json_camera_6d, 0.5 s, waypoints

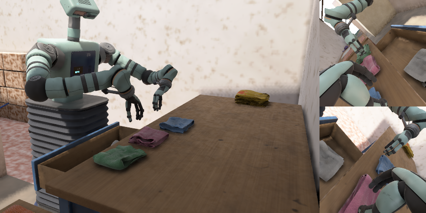R -107 50 1090, 4 99 12, 54 -12 83, 38, tips 13 14 104, 18 64 105, 4 65 105. L -10 8 1289, -6 99 13, 37 -10 92, 38, tips 13 -14 104, 17 -64 105, 3 -65 105. Base. Camera 1214, 1 -97 -25
{"right": {"position": [-0.107, 0.050, 1.090], "rotation": [-0.839, -0.029, 0.544, 0.543, -0.123, 0.831], "gripper": 0.038, "thumb": [0.013, 0.014, 0.104], "index": [0.018, 0.064, 0.105], "middle": [0.004, 0.065, 0.105]}, "left": {"position": [-0.010, 0.008, 1.289], "rotation": [-0.926, -0.105, 0.363, 0.373, -0.099, 0.922], "gripper": 0.038, "thumb": [0.013, -0.014, 0.104], "index": [0.017, -0.064, 0.105], "middle": [0.003, -0.065, 0.105]}, "base": [0.000, 0.000, 0.000]}

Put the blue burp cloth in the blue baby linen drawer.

{"right": {"position": [-0.020, 0.067, 1.146], "rotation": [-0.908, -0.112, 0.404, 0.412, -0.063, 0.909], "gripper": 0.038, "thumb": [0.013, 0.014, 0.104], "index": [0.018, 0.065, 0.105], "middle": [0.004, 0.065, 0.105]}, "left": {"position": [0.105, 0.024, 1.318], "rotation": [-0.933, -0.097, 0.345, 0.353, -0.074, 0.933], "gripper": 0.038, "thumb": [0.013, -0.013, 0.105], "index": [0.017, -0.064, 0.105], "middle": [0.003, -0.065, 0.105]}, "base": [0.000, 0.000, 0.000]}
